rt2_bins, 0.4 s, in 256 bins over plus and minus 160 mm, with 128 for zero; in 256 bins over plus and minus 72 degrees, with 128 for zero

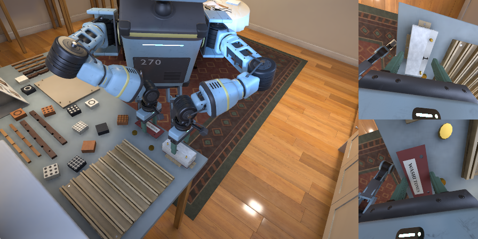R 318 -66 25, -1 0 -100, 70 -71 0, 57. L 470 56 68, 1 0 -100, 70 -71 0, 73. Base. Camera 993 -70 767, -69 14 -71, 12 99 8

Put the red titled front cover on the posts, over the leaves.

0 159 131 172 128 128 128 137 122 163 180 128 128 132 86 128 128 128
